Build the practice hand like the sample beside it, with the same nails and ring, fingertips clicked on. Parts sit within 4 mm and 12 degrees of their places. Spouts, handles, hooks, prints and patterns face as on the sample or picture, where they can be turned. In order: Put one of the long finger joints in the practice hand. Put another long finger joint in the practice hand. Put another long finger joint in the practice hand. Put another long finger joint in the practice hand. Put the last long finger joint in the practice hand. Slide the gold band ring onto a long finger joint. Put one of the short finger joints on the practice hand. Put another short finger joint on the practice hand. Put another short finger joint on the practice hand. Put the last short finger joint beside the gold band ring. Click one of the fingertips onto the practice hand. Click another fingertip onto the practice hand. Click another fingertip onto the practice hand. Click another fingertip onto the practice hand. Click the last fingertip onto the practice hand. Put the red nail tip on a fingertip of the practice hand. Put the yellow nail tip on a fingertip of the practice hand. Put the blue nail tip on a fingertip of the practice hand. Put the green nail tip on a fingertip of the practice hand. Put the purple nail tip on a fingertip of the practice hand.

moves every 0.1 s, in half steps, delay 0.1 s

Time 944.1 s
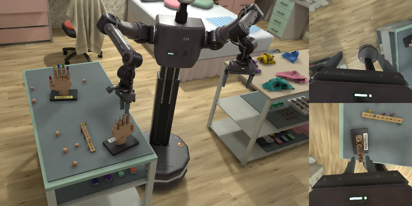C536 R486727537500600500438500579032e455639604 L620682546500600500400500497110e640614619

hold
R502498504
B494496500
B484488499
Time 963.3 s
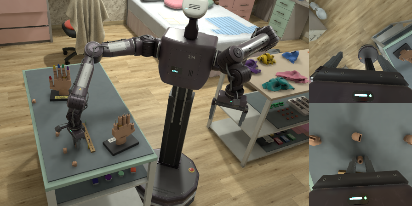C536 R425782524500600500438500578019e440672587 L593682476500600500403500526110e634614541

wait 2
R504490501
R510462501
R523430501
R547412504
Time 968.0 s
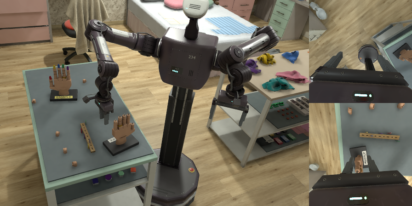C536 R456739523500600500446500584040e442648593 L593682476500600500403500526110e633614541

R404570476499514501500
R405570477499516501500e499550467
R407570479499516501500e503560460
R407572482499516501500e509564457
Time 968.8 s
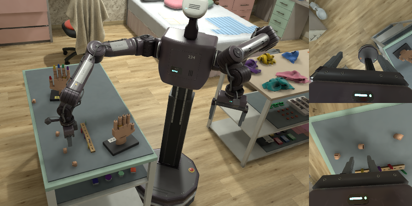C536 R416770514500600500466500594040e446670576 L592682476500600500403500526110e634614541

R479528497
R496510499
R503500503
hold
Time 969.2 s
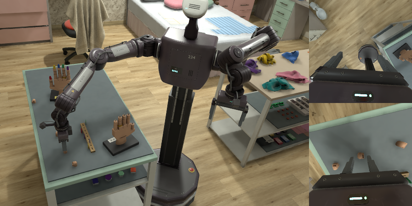C536 R412774513500600500468500595040e448674574 L593682476500600500403500526110e634614541

hold
hold
hold
R506498502
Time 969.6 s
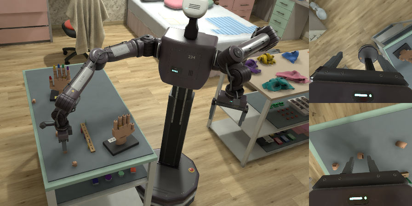C536 R412774513500600500468500595040e448674574 L593682476500600500403500526110e634614541

hold
hold
hold
R504516504
R504534504
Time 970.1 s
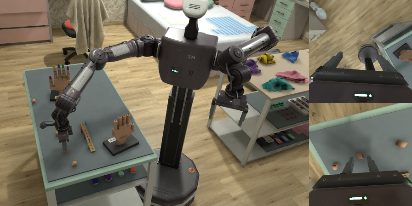C536 R413774513500600500468500595040e448675573 L593682476500600500403500526110e634614541

R503536503
R503526503500500500460
R503512503
hold
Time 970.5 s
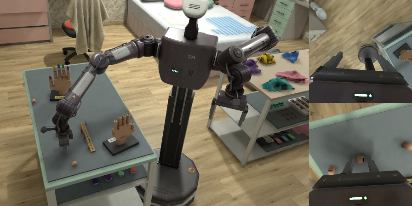C536 R413782513500600500468500595040e450680571 L593682476500600500403500526110e634614541

hold
R504496504
R504498504
R504494504
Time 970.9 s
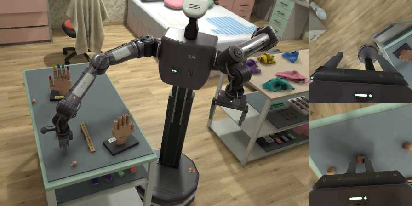C536 R413782513500600500468500595023e450680571 L593682476500600500403500526110e634614541

R514468505
R527440508500498500500
R553422515500494500500
R579416522500490500500
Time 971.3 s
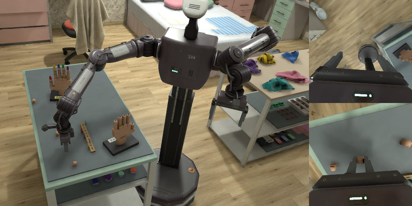C536 R416774514500600500467500594023e444671579 L593682476500600500403500526110e634614541

R591414527500488500500
R594416530501488499500
R592418528501488499500
R593420531503488500500e497454524
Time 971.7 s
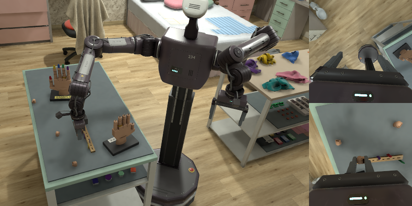C536 R436755519500600499459501591023e439663592 L593682476500600500403500526110e634614541

R593420534503490500500e503446518
R594420538501490499500e505450515
R596422540501488499500e508446515
R596426542501490499500e515440508
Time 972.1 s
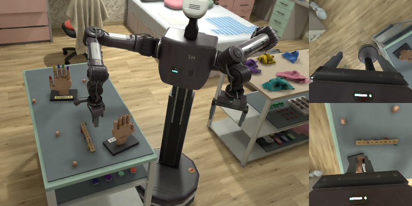C536 R456737526499600499451501587023e439651598 L593682476500600500403500526110e634614541

R599438545503490500500e516446503
R604454549503488500500e518452497
R610476554501488499500e518466492
R608496556503490497500e516476482
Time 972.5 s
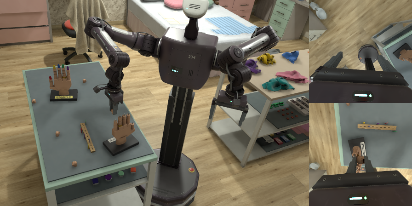C536 R478725536499600499443500582023e442641599 L593682476500600500403500526110e633614541

R594516551503490497500e515488471
R575530539501492499500e512498465
R544554523e508512461
R518570510
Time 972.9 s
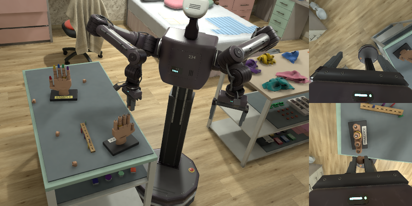C536 R496730546499600499438500579023e444641593 L593682476500600500403500526110e633614540

R504566504
R500552503e497530479
R500528503e498520487
Re500508494
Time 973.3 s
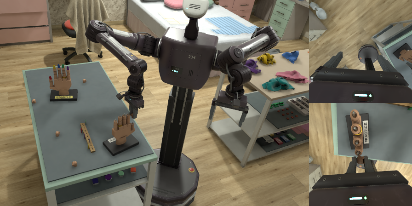C536 R497744546500600500438500579023e444646589 L593682476500600500403500526110e634614540

hold
hold
hold
hold
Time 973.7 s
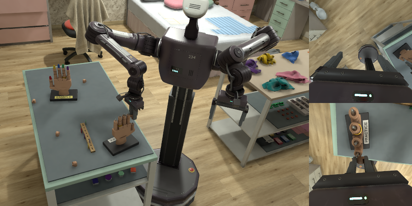C536 R497744546500600500438500579023e443646589 L593682476500600500403500526110e634614541

R500498500
R500498500
R499498501
hold
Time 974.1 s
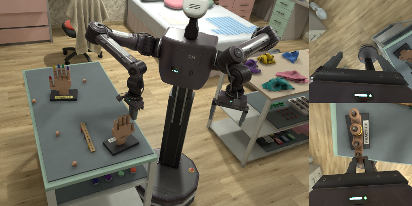C536 R497744546500600500438500579023e443646589 L593682476500600500403500526110e634614540

hold
hold
R501518501500498500500
R503534503
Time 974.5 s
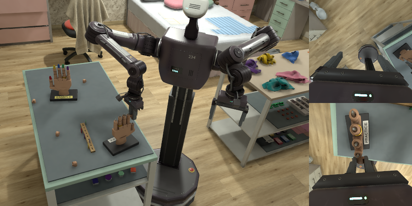C536 R497745546500600500438500578023e443647588 L593682476500600500403500526110e634614540

R503530503
R501520501
R500518503
R502524504
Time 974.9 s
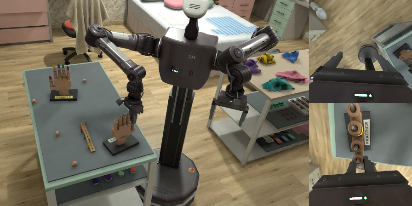C536 R497750546500600500438500578023e444649586 L593682476500600500403500526110e634614540

R502534504
R502538504
R502538504
hold
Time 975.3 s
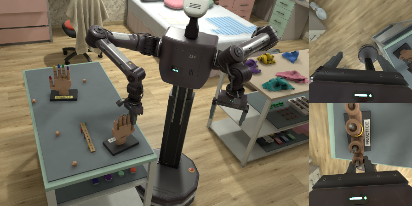C536 R496752546499600499438500578023e444650585 L593682477500600500403500526110e633614540

hold
hold
R502516504
R502504504503500500513
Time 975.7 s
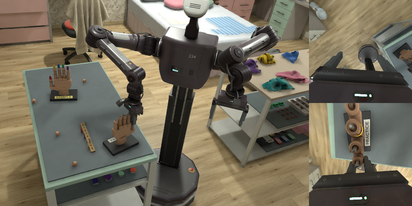C536 R496752546499600499438500578023e444651585 L593682476500600500403500526110e633614540

R502502504
hold
hold
hold
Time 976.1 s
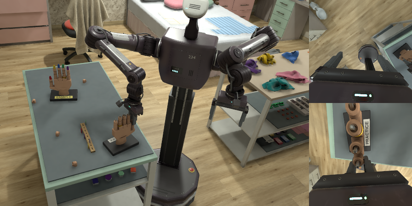C536 R497752546499600500438499578034e444651585 L593682476500600500403500526110e634614540

hold
R503492503
R503460503
R501424501
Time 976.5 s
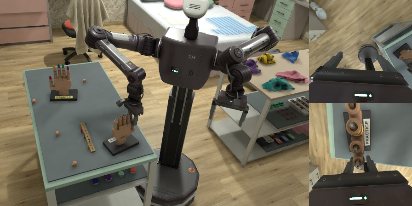C536 R497749546499600500438499578036e444649586 L593682476500600500403500526110e634614541

R500408503
R497410503500500500504
R477430496500504500500e501466535
R450454487500510500500e497476540
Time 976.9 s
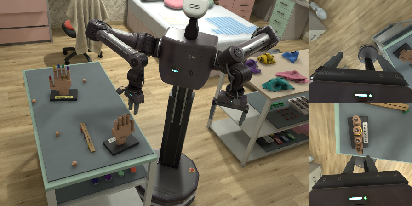C536 R495731546500600500439500579036e443642595 L593682476500600500403500526110e634614541

R417472480500514500500e487502545
R392486477500518500500e483516544
R383502479500522500500
R384514480500522500500
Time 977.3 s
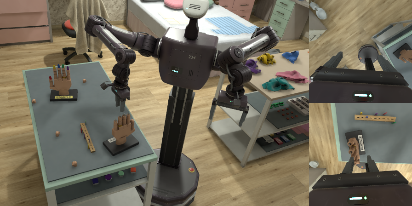C536 R473727540500600500450501586040e439645605 L593682476500600500403500526110e633614541

R389534484501522501500
R392550487500522503500
R393558491500520503500
R395560492499522501500
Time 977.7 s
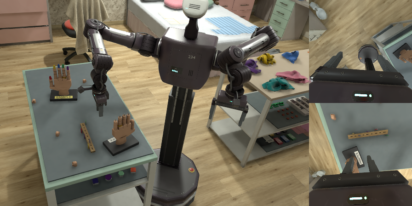C536 R448737537501600500464500593040e437652608 L593682476500600500403500526110e634614541

R395560498499522501500
R395562501500522503500
R397564505500524503500e496534483
R400564507497524503500e496542480
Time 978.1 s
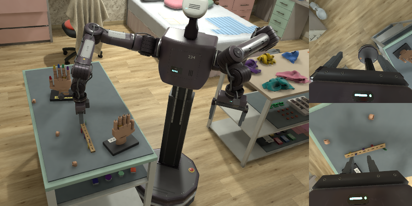C536 R425750537501600500481500598040e436658606 L593682476500600500403500526110e634614541

R402568514499526501500e498542475
R403568519500526503500e501540469
R411564522500524503500e504544466
R422558522499522501500
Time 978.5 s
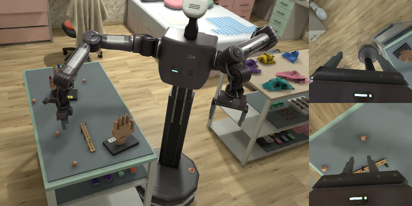C536 R403765540500600501501499600040e436667601 L593682476500600500403500526110e634614541

R447548517499516501500
R468536515499510501500
R488518508
hold
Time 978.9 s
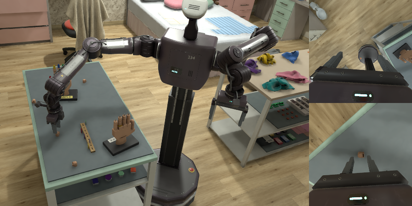C536 R394774543501600500509500600040e436672597 L593682476500600500403500526110e633614541

hold
R503498503
hold
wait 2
R506496502
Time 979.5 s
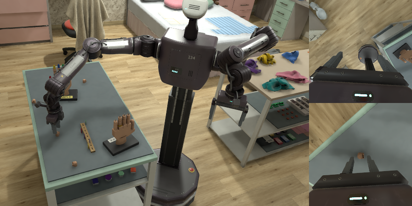C536 R394774543500600500509500600040e436672597 L593682476500600500403500526110e633614541

hold
hold
hold
R503518503
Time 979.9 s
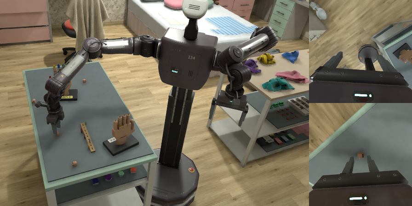C536 R395774543500600500509500600040e436672598 L593682476500600500403500526110e633614541

R503536503501498501500
R503536503
R501526501499500501460
R503514503
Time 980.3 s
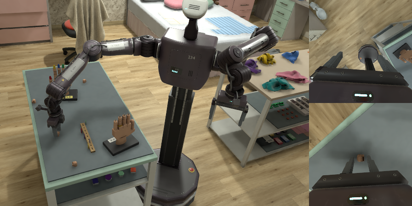C536 R395781543500600500508500600040e437676595 L593682476500600500403500526110e633614541

hold
R503496503500500500500
hold
hold
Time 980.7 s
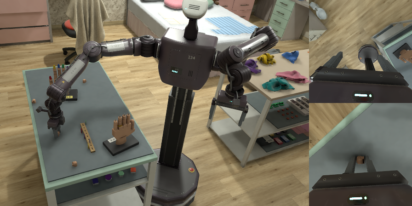C536 R395782543500600500509500600023e437676595 L593682476500600500403500526110e633614541

R504494501
R511470499500498500500
R524444494500494500500
R553430485500486500500
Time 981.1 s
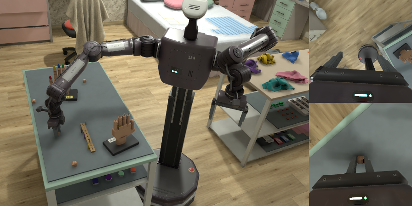C536 R396778543500600500507500600023e436673598 L592682476500600500403500526110e633614541

R581426478500478500500
R594426479500474500500
R598426480501474499500
R600428484501476499500
